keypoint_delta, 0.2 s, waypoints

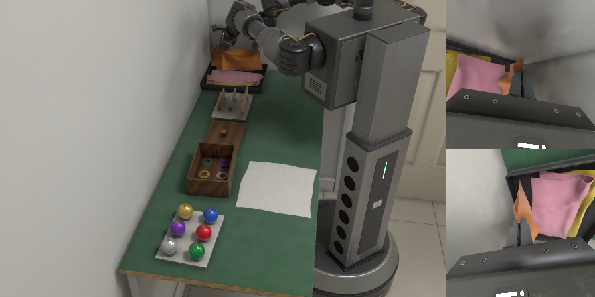R 113 992 2051, -23 89 40, -20 36 -91, 3. L -60 995 2089, -48 77 41, 20 -36 91, 3. Base. Camera 1120, -2 61 79, 100 4 0

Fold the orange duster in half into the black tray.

R496507481501501499499503491 L497506481499501499497503491
